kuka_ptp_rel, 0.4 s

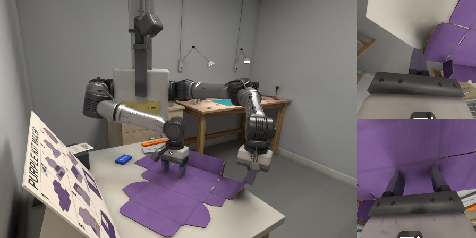R joints 91 -9 -102 66 -84 80 -71, 524 155 15, 0 0 -100, -58 -82 0, 62. L joints 103 40 -119 60 109 -77 -20, 658 398 64, 0 1 -100, -58 -82 -1, 0. Torso joints 396. Base. Camera 1232 89 437, -95 10 -29, 9 99 4

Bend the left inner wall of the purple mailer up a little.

R: PTP_REL {A1 0.01, A2 -0.15, A3 0.04, A4 -0.40, A5 0.02, A6 0.03, A7 -0.24}
R: GRIP(62.0)
L: PTP_REL {A1 0.43, A2 -3.76, A3 2.00, A4 -2.61, A5 0.35, A6 -2.60, A7 1.54}
